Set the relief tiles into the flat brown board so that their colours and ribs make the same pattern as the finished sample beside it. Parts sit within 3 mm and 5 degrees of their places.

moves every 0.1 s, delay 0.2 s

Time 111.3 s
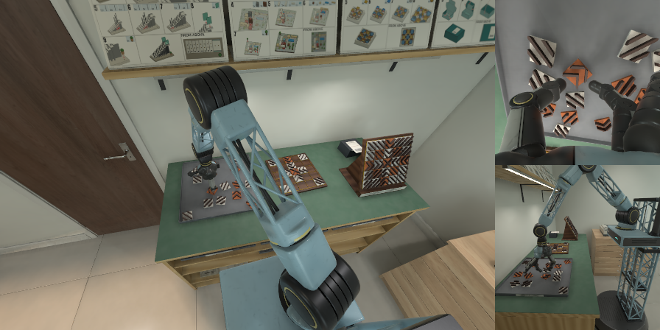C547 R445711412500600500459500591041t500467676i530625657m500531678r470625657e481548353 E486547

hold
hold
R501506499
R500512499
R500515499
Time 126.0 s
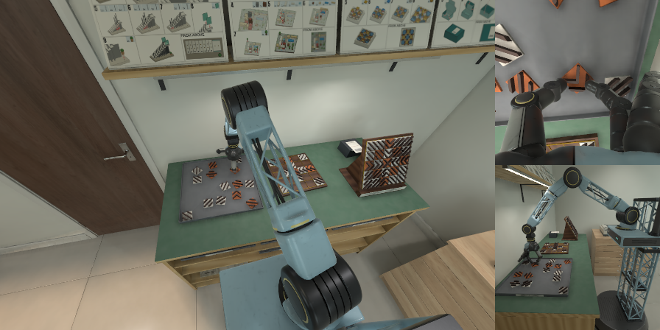C547 R477717454500600500497500600032t500468676i530617663m500524679r470617663e496565375 E486547

R506479499500501500500
R513476498500503500500
R524477496500505500500i500501499r500501499
R534480493500507500500
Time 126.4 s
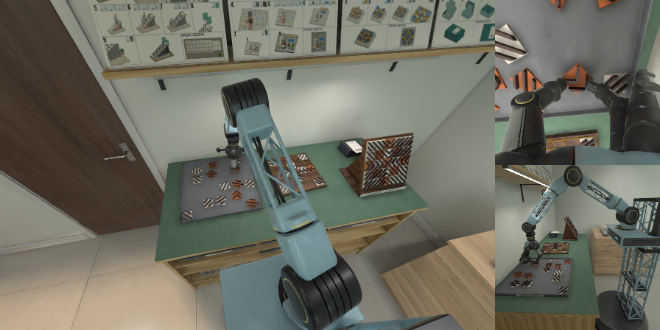C547 R478713454500600500497500600032t500469676i530607671m500524679r470607671e497562373 E486547

R545484491500510500500
R553488490499512500500
R556493489499513500500
R556497489499513500500
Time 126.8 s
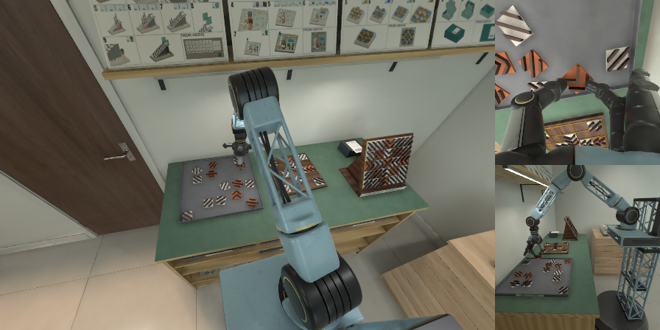C547 R491705452500600501507499600033t500469676i530603673m500524679r470603673e504553370 E486547

R555499489500513500500
R555500489500512500500
R555501489499512500500
R554503489499512499500
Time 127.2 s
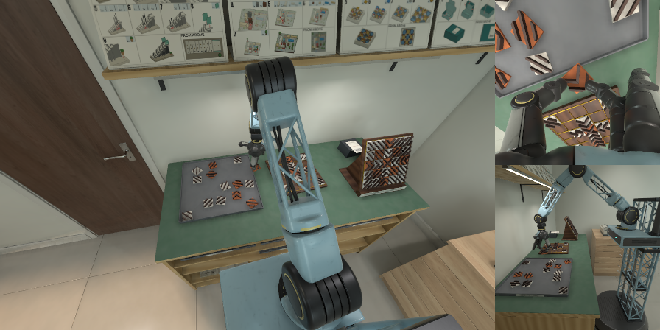C547 R513703448500600500525500597033t500469676i530603674m500524679r470603674e514547369 E486547

R550504490499512499500
R543503491500510500500
R534504493500508500500
R526506495500506500500
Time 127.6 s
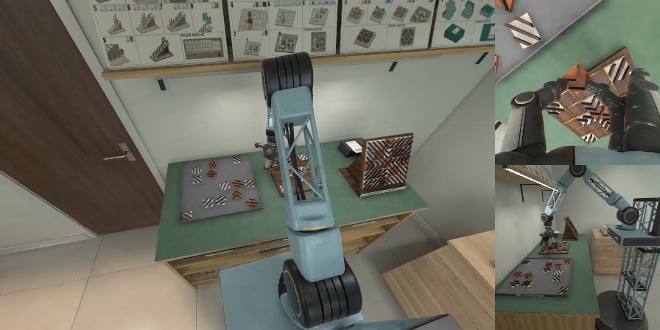C547 R535704443500600500541500591033t500469676i530603674m500524679r470603674e524545370 E486547

R516507497
R509507498500502499500
R504506499
R501506499
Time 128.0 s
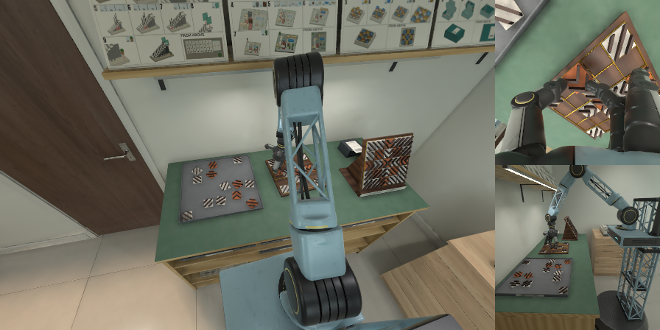C547 R546706441500600500549500587033t500469676i530603674m500524679r470603674e530545371 E486547

R500504500
R500502500
hold
hold
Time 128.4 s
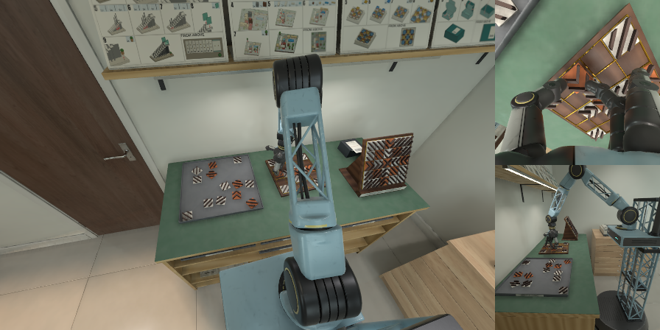C547 R547709441501600500550500587033t500469676i530603674m500524679r470603674e530547372 E486547

R501505500500500501500
R502509501
R503512501501499501500
R502510501
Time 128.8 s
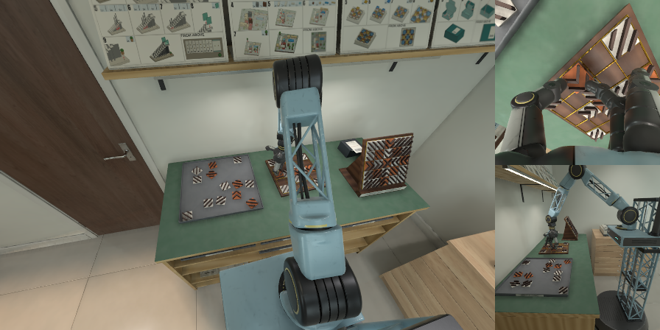C547 R547709441500600500550500587033t500469676i530603674m500524679r470603674e530547373 E486547

R501509499
R500507500
R500505500
R500502500
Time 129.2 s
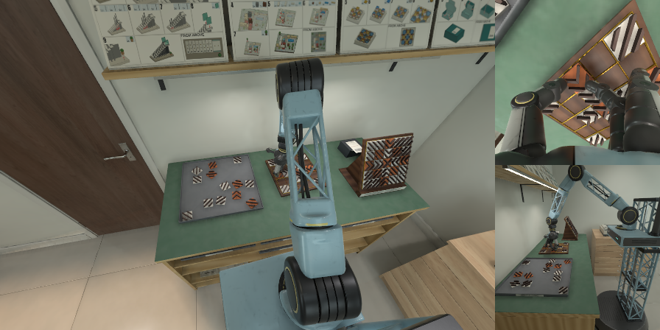C547 R548714441499600501549500587033t500469676i530603674m500524679r470603674e532550375 E486547

hold
hold
Rt500509497i500504498m500489496r500504498
R500501500t500505498i500513491m500496498r500513491
Rt500500499i500519486m500504499r500519486
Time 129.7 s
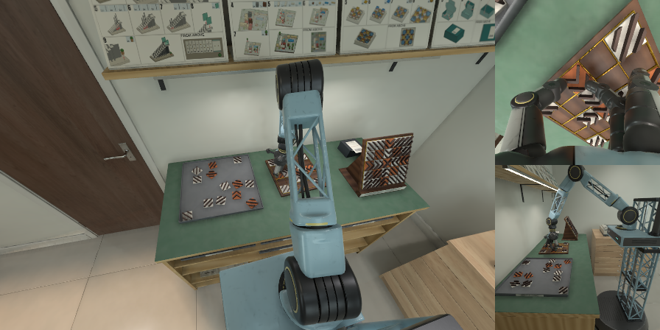C547 R548715442499600501549500587033t500468676i530603674m500524678r470603674e532550376 E486547

Rt500498500i500514489m500507500r500514489
R500500500i500508493m500507500r500508493
R500499500i500506494r500506494
R500493500t500498500m500502500
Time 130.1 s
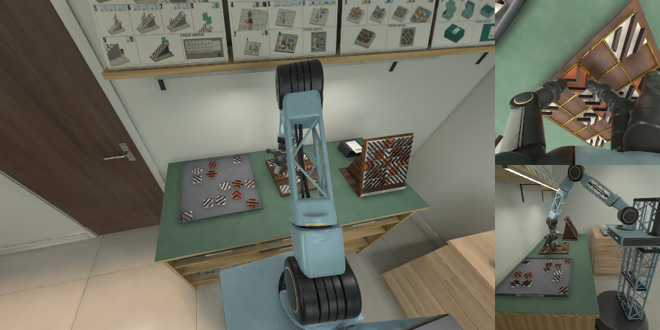C547 R548715442499600501549500587037t500468676i530619662m500528678r470619662e532551375 E486547

R499487499
R495480497500501500500
R490478494t500501500i500501500r500501500
R481479490500501500500t500501500
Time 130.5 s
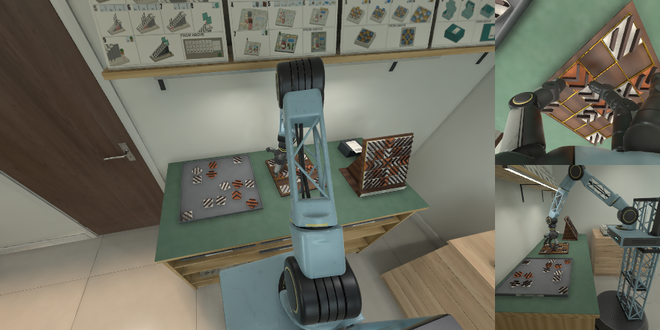C547 R548711441499600501549500587042t500466676i530624657m500531678r470624657e532549374 E486547

R472482485499502500500
R463490479499503500500
R457496477499503500500
R455500475500503500500
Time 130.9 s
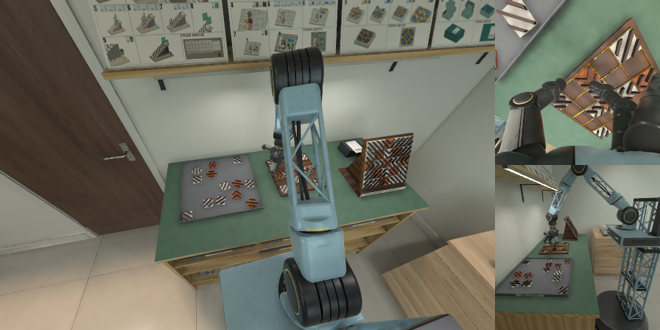C547 R539703437499600501552500586041t500467676i530625656m500531678r470625656e527542368 E486547

R455500475500503500500e468493484
R455500474499503500500e467494484
R455500475499503500500e469495484
R455501476499503500500e472495484
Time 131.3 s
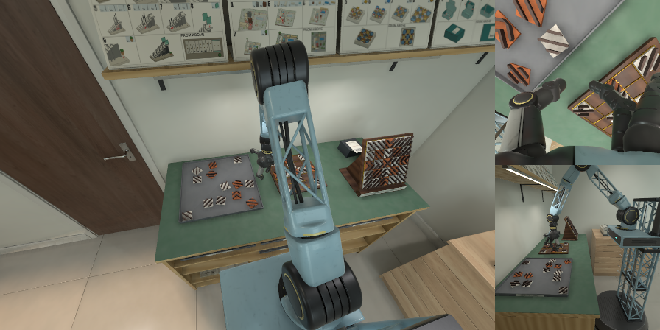C547 R521703426499600501555500583041t500467676i530625657m500531678r470625657e516538361 E486547

R455503475500503500500e472497485
R455507475500503500500e472500487
R456511475500503500500e472503489
R460511478499503500500e474505490
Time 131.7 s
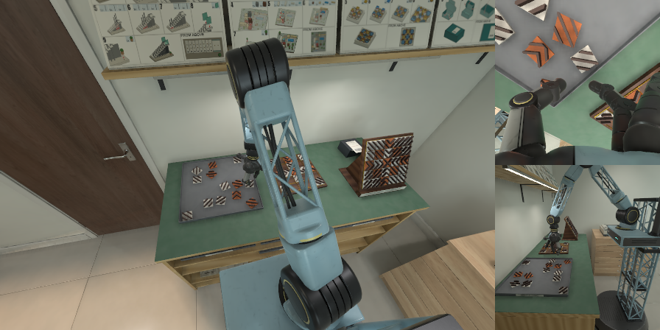C547 R503704416500600501559500580041t500467676i530625657m500531678r470625657e504536354 E486547

R464509481e477504491
R472508484500502500500e482504494
R480509488
R487508493
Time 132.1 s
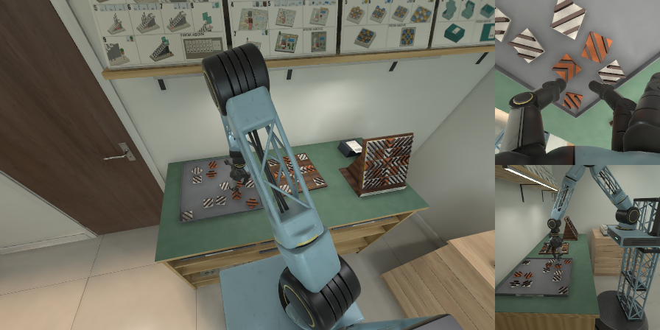C547 R487708407500600500562500578041t500467676i530625657m500531678r470625657e493537350 E486547

R492507497
R496505499
hold
hold
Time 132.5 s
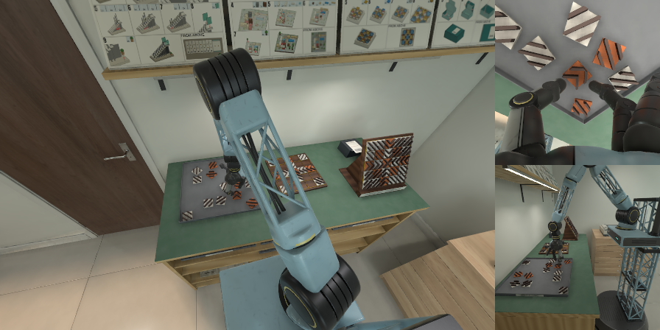C547 R482711404500600500563500578041t500467676i530625657m500531678r470625657e489539349 E486547

hold
R500506498
R500513498499500500500
R500517498
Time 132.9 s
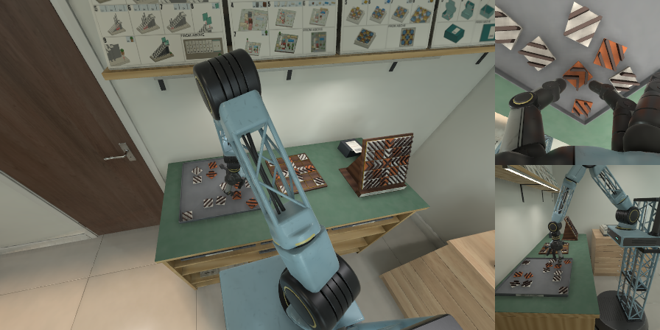C547 R482712404500600500563500578041t500467676i530625657m500531678r470625657e489540350 E486547

R500514500
R500509499
R499505499
hold
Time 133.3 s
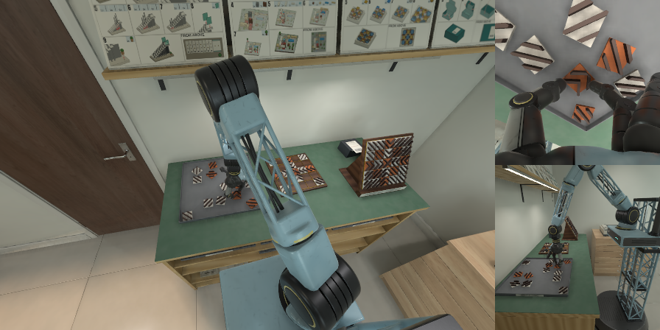C547 R482718403500600499563501578041t500467676i530625657m500531678r470625657e488543353 E486547

R500502500m500499500
Rt500499501
Rt500498501
Rt500500501m500500501
Rt500504500m500501500
hold
Rt500504500
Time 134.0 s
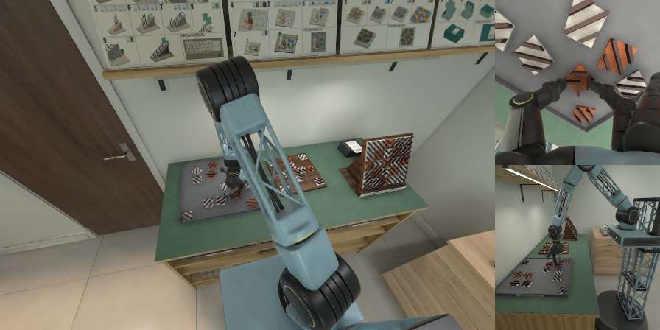C547 R482718404499600499563501578041t500468676i530625657m500532678r470625657e488544354 E486547

Rt500504500
Rt500504500
Rt500505500
hold
R501503501t500505500
Rt500505500
Rt500505500
Rt500506500
hold
Rt500506500
Rt500506500
Rt500503499i500499501m500496499r500499501
Rt500506498i500496503m500491498r500496503
Rt500508497i500492507m500488497r500492507
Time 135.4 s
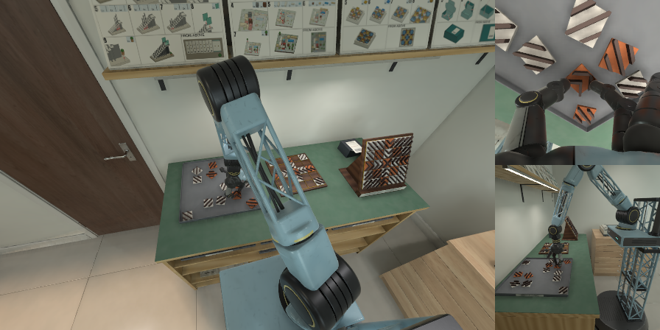C547 R481718403499600499563502578035t500475676i530624657m500533678r470624657e488544354 E486547

R501502501i500492506r500492506
R501496501i500492506r500492506
R502489501i500492506r500492506
R506481501i500492505r500492505
R512477501i500492505r500492505
